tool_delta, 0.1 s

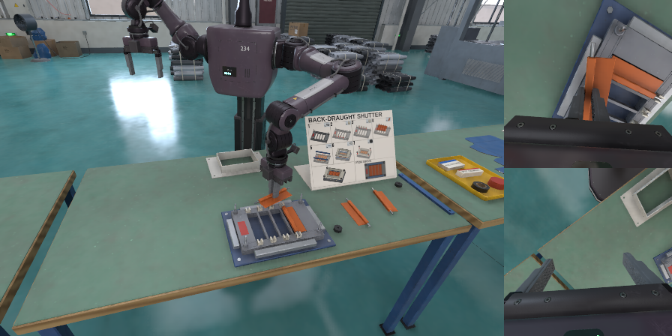R -392 237 1015, 0 100 0, 97 0 -26, 110. L 92 557 713, 0 100 0, 59 0 -81, 11. Base. Camera 1449, 2 54 84, 100 -3 0

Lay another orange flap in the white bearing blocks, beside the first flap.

R500500500 L493509500500500481489 B500500500
